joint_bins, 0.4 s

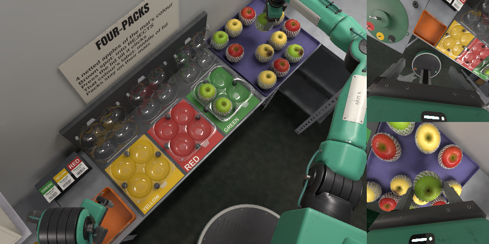R joints 4 95 -19 59 102 -74 -56, 398 -880 135, 7 -6 -100, 38 -92 8, 73. L joints 113 25 -87 88 -69 103 -113, 575 74 406, 0 0 -100, 0 -100 0, 110. Torso joints 675. Base. Camera 380 -12 1193, 13 -29 -95, -92 -40 0

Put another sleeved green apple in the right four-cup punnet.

146 167 70 190 163 165 159 161 128 128 128 128 128 128 128 255 128 128 128 128
